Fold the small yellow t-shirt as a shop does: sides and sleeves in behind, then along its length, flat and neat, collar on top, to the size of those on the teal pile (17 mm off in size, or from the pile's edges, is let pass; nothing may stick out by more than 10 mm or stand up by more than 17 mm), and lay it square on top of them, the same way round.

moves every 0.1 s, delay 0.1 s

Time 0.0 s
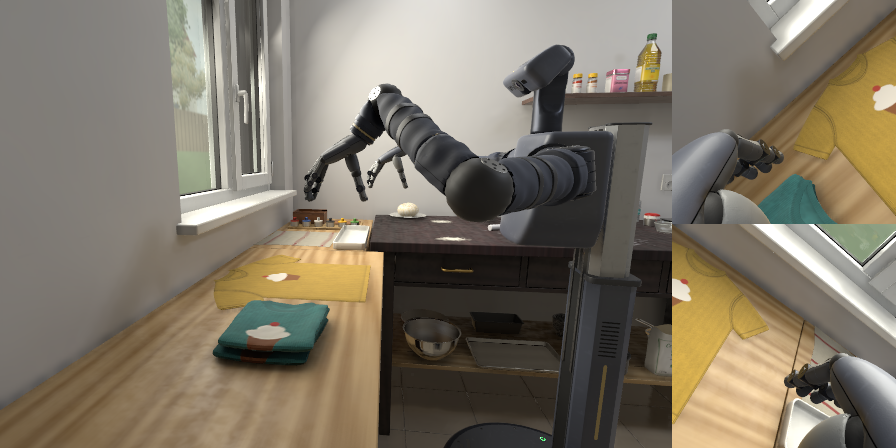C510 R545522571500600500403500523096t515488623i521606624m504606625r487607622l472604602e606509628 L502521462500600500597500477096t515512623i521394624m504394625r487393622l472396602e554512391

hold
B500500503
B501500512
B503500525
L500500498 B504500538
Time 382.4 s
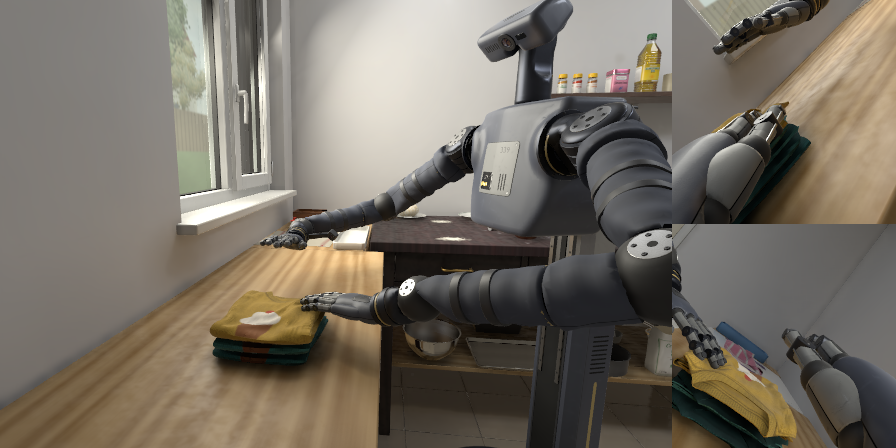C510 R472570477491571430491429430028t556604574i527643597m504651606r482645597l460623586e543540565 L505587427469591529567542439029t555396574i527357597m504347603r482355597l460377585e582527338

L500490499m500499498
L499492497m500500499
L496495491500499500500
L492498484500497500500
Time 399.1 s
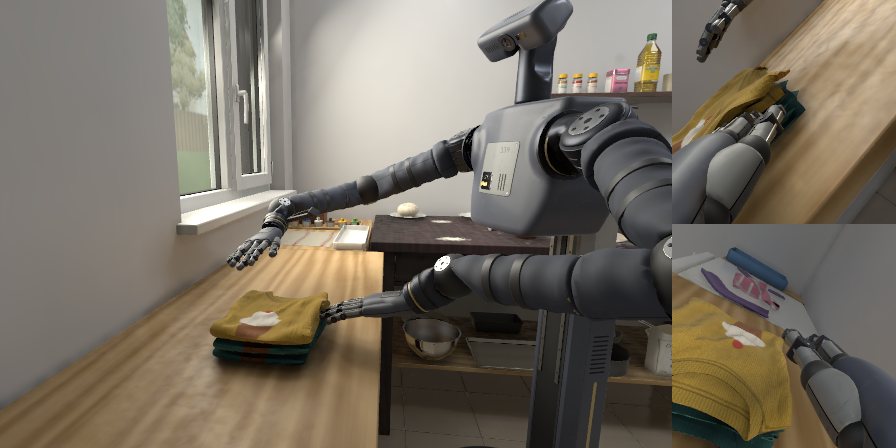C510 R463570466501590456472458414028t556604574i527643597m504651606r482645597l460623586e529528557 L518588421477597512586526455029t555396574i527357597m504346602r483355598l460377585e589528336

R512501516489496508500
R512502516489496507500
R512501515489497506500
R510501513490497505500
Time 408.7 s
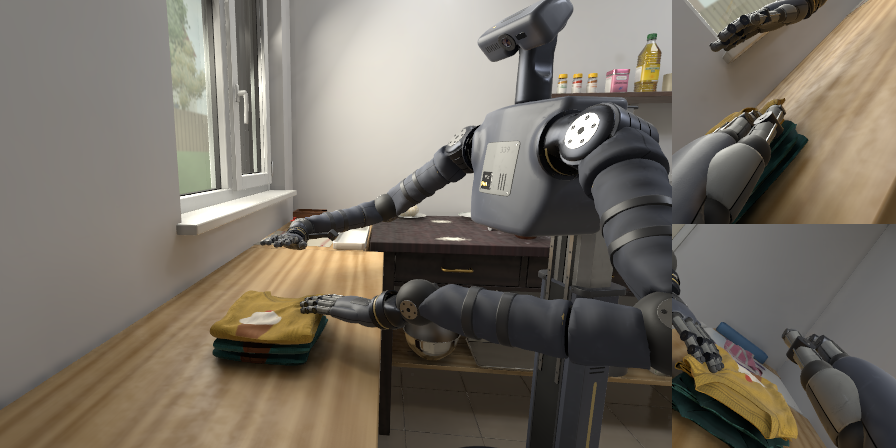C510 R472570477491571430491429430028t556604574i527643597m504651606r482645597l460623586e544541565 L505590427468590529566543439030t555396574i527356596m504346602r483355597l460377585e595547347

L501497499
L501494500r500501502
L500491500i500501501l501500500
L500489499r500500501
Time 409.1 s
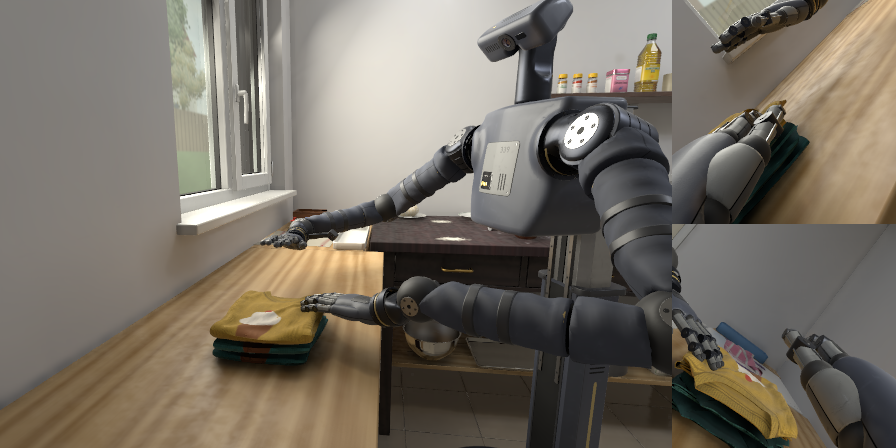C510 R472570477491571430491429430028t556604574i527643597m504651606r482645597l460623586e544541565 L505588427469591529567542439029t555396574i527357597m504347602r482356598l459377585e596547346

L500487499r500499499
L500484499499500499500i500499499m500499500
L500483499
L499483498499500499500
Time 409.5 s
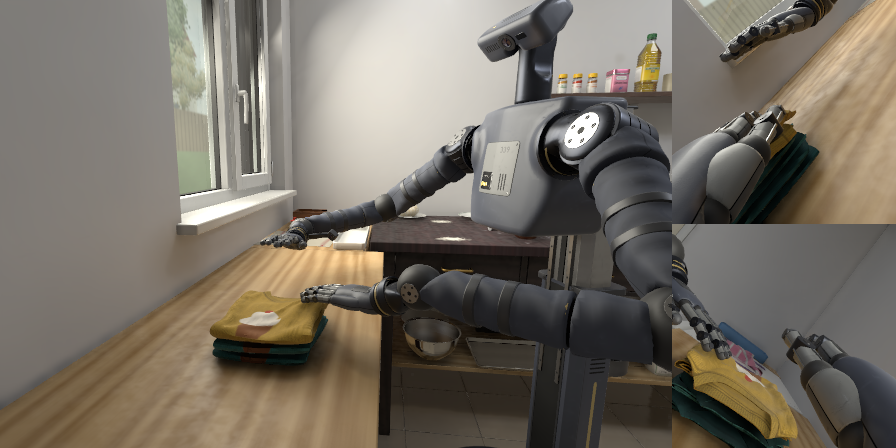C510 R472570477491571430491429430028t556604574i527643597m504651606r482645597l460623586e544541565 L505582427470591528567541438030t555396574i527357597m504346602r482355598l460377585e595545345

L498483497499501498500m500500499
L496482495498502498500m500501500
L494482493497504497500
L492481492496505497500
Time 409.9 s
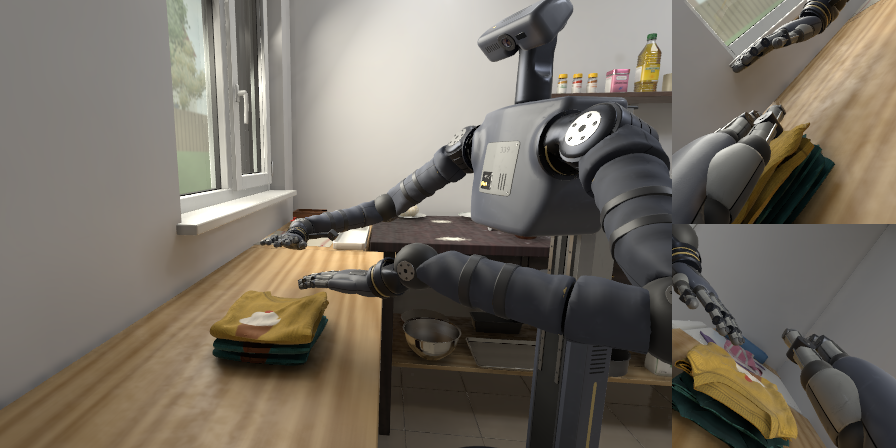C510 R472570477491571430491429430028t556604574i527643597m504651606r482645597l460623586e544541565 L504575425473593526567538436029t555396574i527356596m504347602r482355597l460377585e591540343

L489480490495506496500
L488479488494507496500
L486479486494508496500
L484479485493508495500
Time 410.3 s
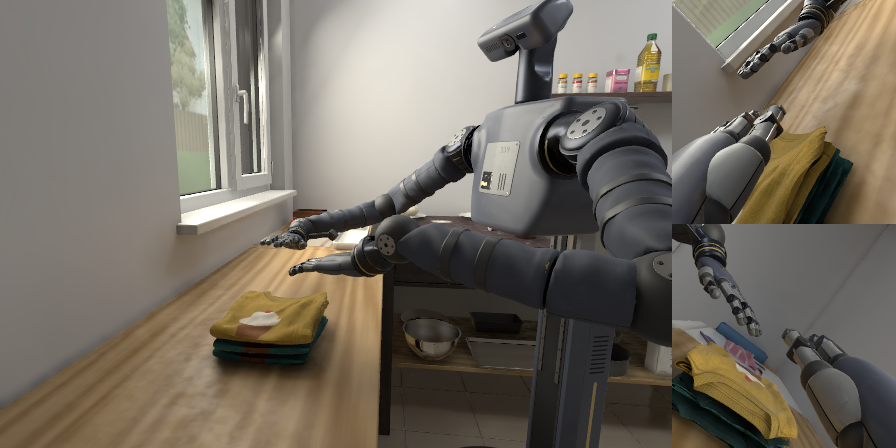C510 R472570477491571430491429430028t556604574i527643597m504651606r482645597l460623586e544541565 L499566420480596521562529427029t555396574i527356596m504347602r482355597l460377585e583532341

L483478484492509495500
L481477483491511495500
L480476482490512495500
L480477482490511496500
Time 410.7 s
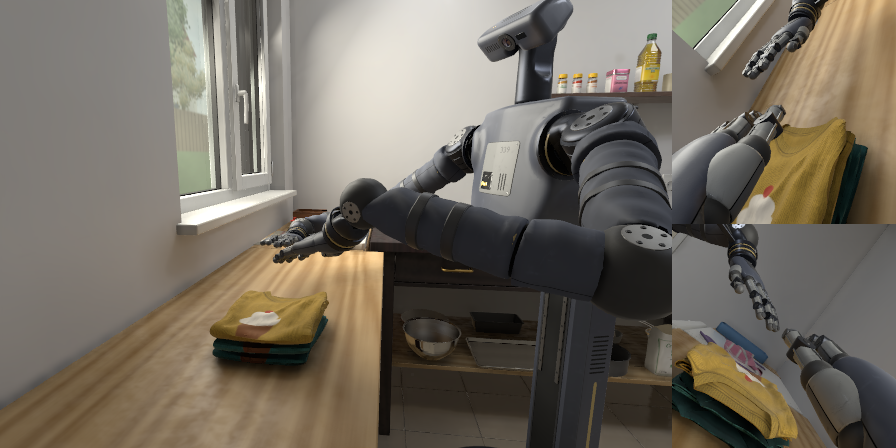C510 R472570477491571430491429430028t556604574i527643597m504651606r482645597l460623586e544541565 L492557413490599511552515416029t555396574i527356596m504347602r482355597l460377585e571525344

L482480483491510496500
L486483486492509497500
L489486489493507498500
L491490492495505499500
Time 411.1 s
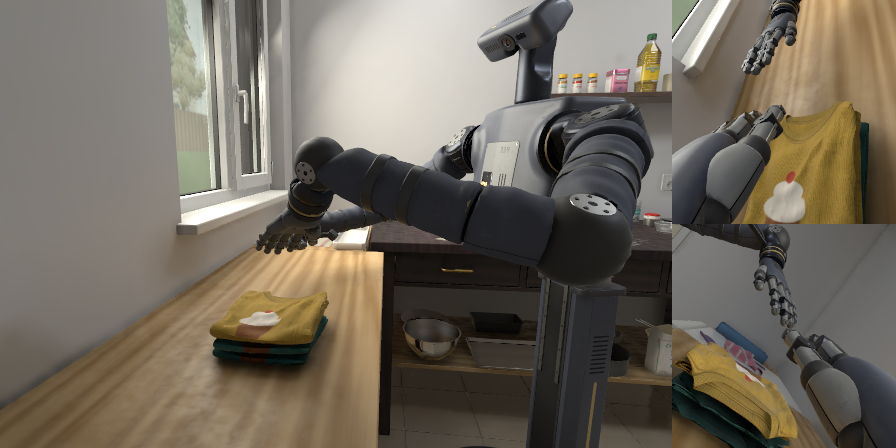C510 R472570477491571430491429430028t556604574i527643597m504651606r482645597l460623586e544541565 L485549405495600499539501408029t555396574i527356596m504347602r482355597l460377585e561519348

L494494494497503499500
L497497497498502499500
hold
hold
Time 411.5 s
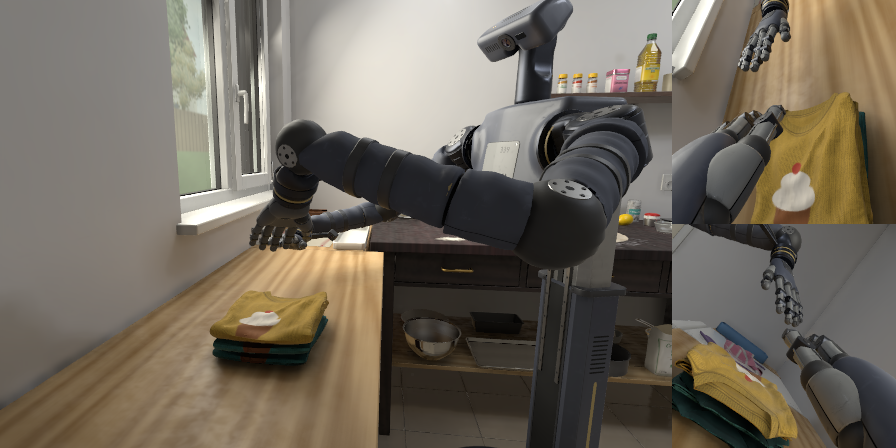C510 R472570477491571430491429430028t556604574i527643597m504651606r482645597l460623586e544541565 L483546403497600495535496406029t555396574i527356596m504347602r482355597l460377585e558517349

hold
R501498501500501500500 L501499499500499500500
R502497502501502499500 L502499499500498500500
R505494504503504499500 L504498498500497500500
R508490506505505499500 L506496497501496500500
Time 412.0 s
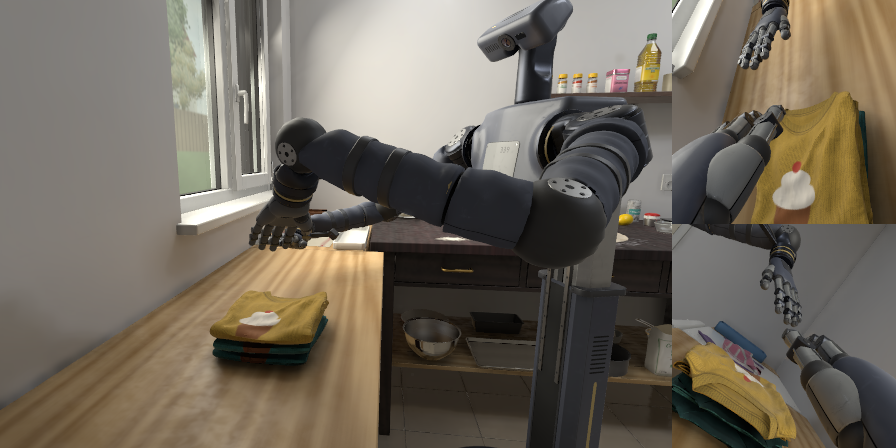C510 R472569478490572431489430429028t556604574i527643597m504651606r482645597l460623586e545540567 L483546403497600495536496407029t555396574i527356596m504347602r482355597l460377585e559517349

R511486508507507499500 L508494496501494500500
R512483510508509499500e509473529 L510494496501492500500
R514481511509510498500 L511493495500491500500
R515479512510511497500 L512492495501491500500
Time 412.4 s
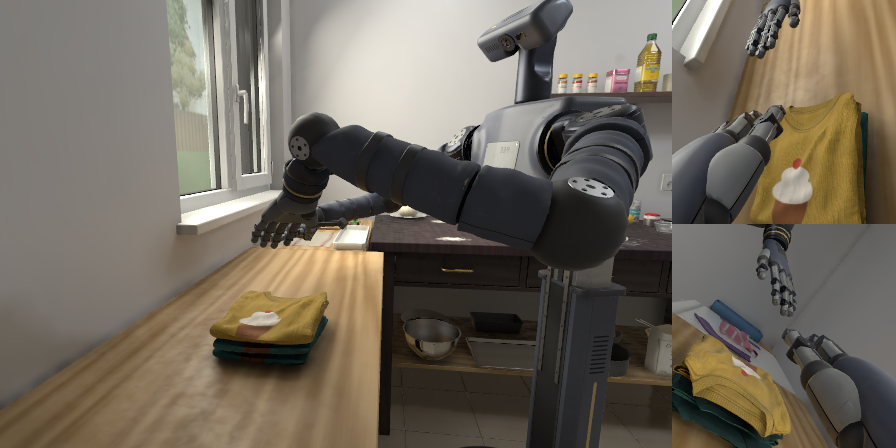C510 R477563482484579441479439424028t556604574i527643597m504651606r482645597l460623586e549529579 L487544401497600496546497411029t555396574i527356596m504347602r482355597l460377585e564517345

R516479512510511497500 L513492495501491499500
R516479513509512496500 L513493494501490499500
R516479513509512495500 L512492494501490500500
R516479512509511495500 L512492495501491500500
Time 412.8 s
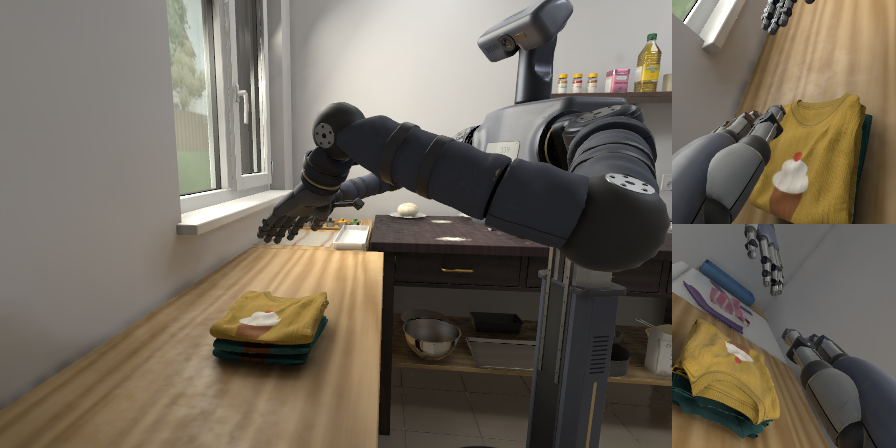C510 R484555488479587456463452421028t556604574i527643597m504651606r482645597l460623586e552510589 L492540399499600497558498418029t555396574i527356596m504347602r482355597l460377585e570515340

R515479512508511495500 L512492495501491499500
R514480512508512494500 L512492494501491499500
R514480513508512494500 L512492494501491500500
R514479513509512494500 L512492494501490500500
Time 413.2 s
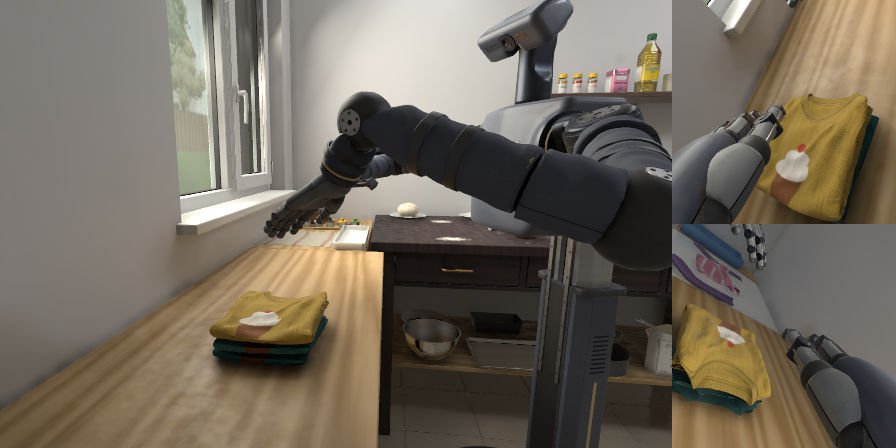C510 R490546493480594471446465423028t556604574i527643597m504651606r482645597l460623586e557502593 L497537396499600498568499427029t555396574i527356596m504347602r482355597l460377585e576513336

R514479512508512493500 L513493495501490500500
R513480512508512493500e502488502 L513493495501491500500
R513481512507511493500 L511493495500492499500
R512483511506510493500 L510493495500492499500
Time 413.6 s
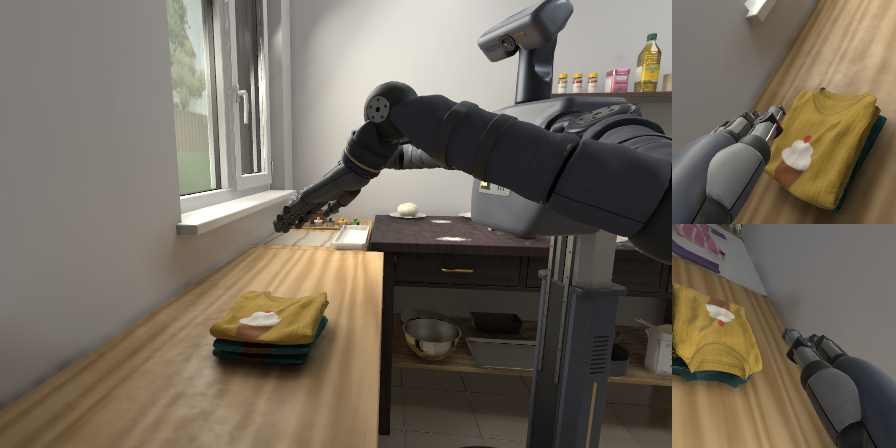C510 R496537500485598486430479431028t556604574i527643597m504651606r482645597l460623586e559497594 L503534394499600499578500438029t555396574i527356596m504347602r482355597l460377585e581511333

R509487509505508494500 L508494496501493500500
R507489507504506496500 L507496497501495500500
R505493504503504497500 L505498498500497500500
R503496502502502498500 L502499499500498500500
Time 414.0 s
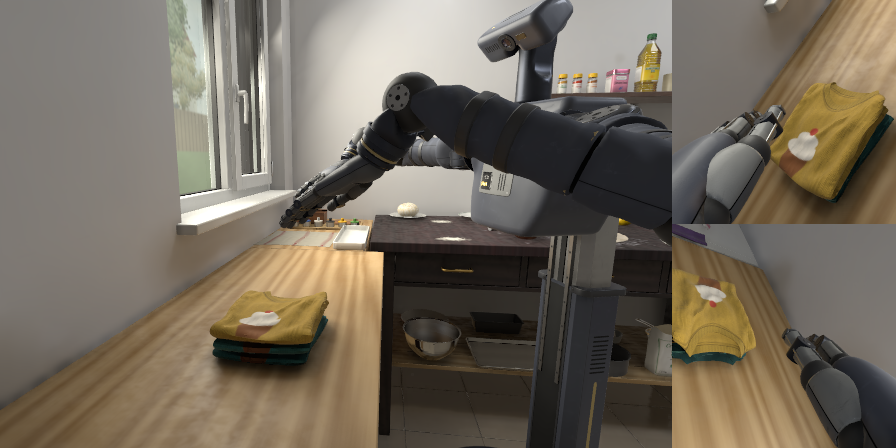C510 R501532504491599493422489439028t556604574i527643597m504651606r482645597l460623586e558495594 L506531393500600500584500445029t555396574i527356596m504347602r482355597l460377585e585510332

R501498501 L501499500
hold
L500500500
hold
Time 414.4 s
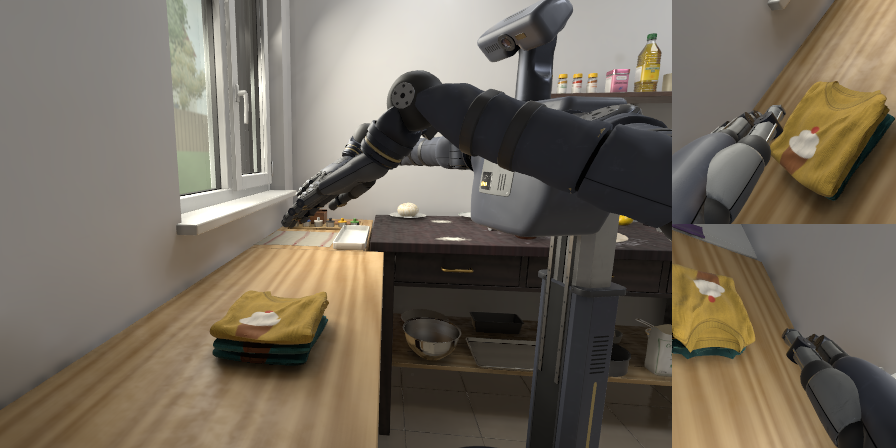C510 R501531504493600495421491439028t556604574i527643597m504651606r482645597l460623586e558495594 L507531392500600500584500446029t555396574i527356596m504347602r482355597l460377585e585510332

Li500501501
Lt511508505i499505506m500502503
Lt523533521i498511512m500512511r501506506l500501502
Lt514562538i496526521m500529519r503513512l503503504
Lt479585544i496528519m500534518r505527520l506509510
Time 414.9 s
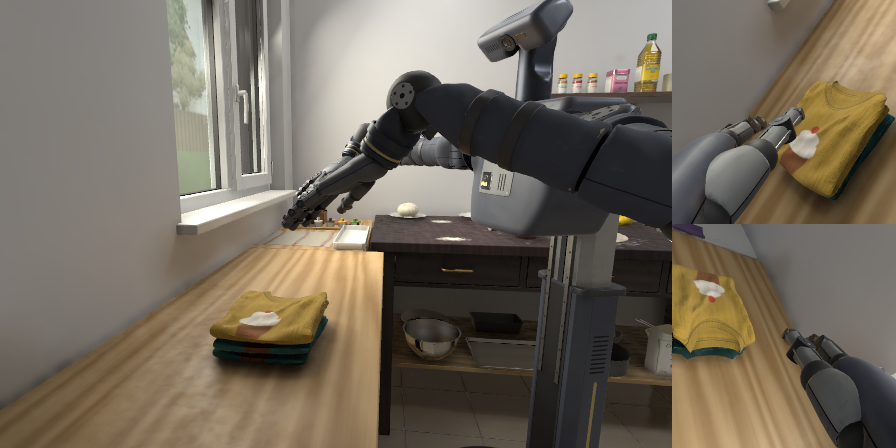C510 R501531504493600495421491439028t556604574i527643597m504651606r482645597l460623586e558495594 L507531392500600500584500446046t576426594i524369610m504361614r483361604l461378587e585510332

Lt441585529i497520512m500531511r504527517l510515514
Lt450555512i498514507m500519505r503522511l508512510
Lt466528499r501513505
Lt489511497l502504503
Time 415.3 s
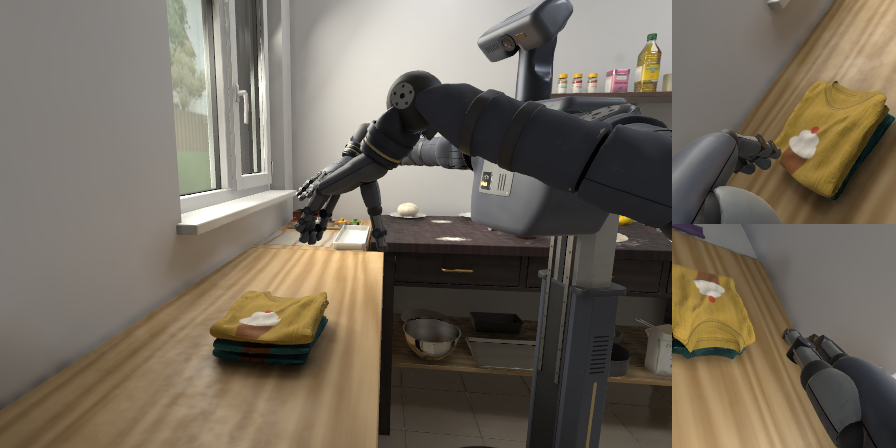C510 R501531504493600495421491439028t556604574i527643597m504651606r482645597l460623586e558495594 L507531392500600500584500446096t521508625i521392623m505392625r488391621l471394601e585510332

Lt494505499
hold
hold
hold
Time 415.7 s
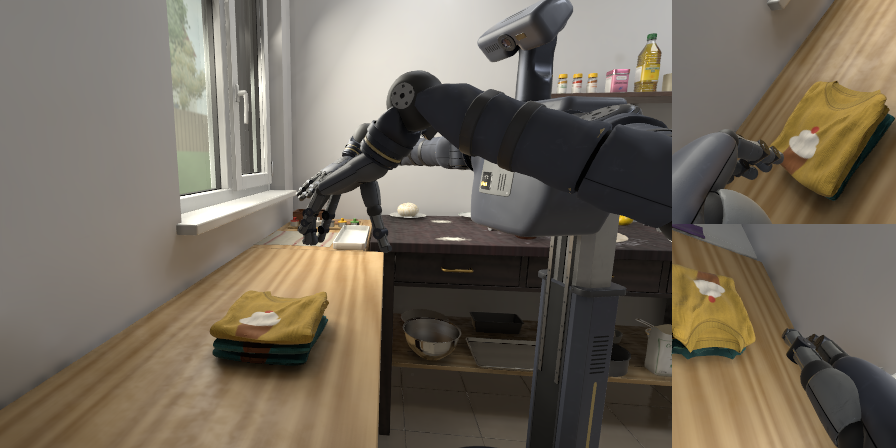C510 R501531504493600495421491439028t556604574i527643597m504651606r482645597l460623586e558495594 L507531392500600500584500446096t516513623i521395624m505393626r488393622l472395602e585510332

hold
hold
hold
hold
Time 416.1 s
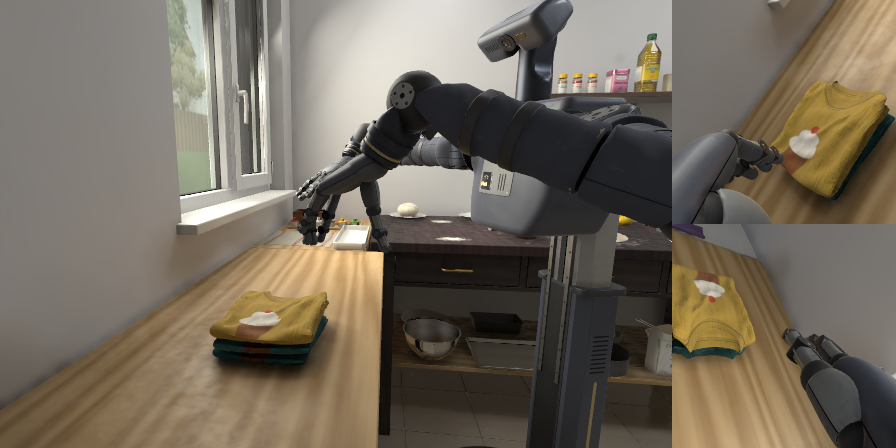C510 R501531504493600495421491439028t556604574i527643597m504651606r482645597l460623586e558495594 L507531392500600500584500446096t515512623i521395624m505393626r488393622l472395602e585510332

hold
hold
hold
hold
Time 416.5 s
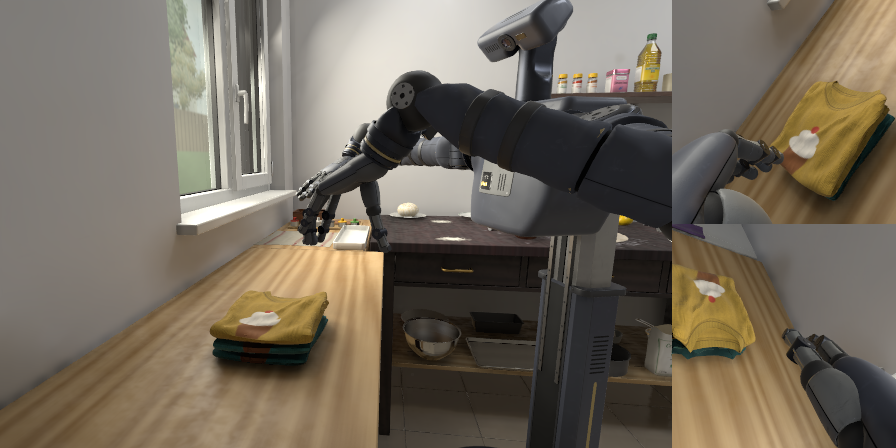C510 R501531504493600495421491439028t556604574i527643597m504651606r482645597l460623586e558495594 L507531392500600500584500446096t515512623i521395624m505393626r488393622l472395602e585510332

done
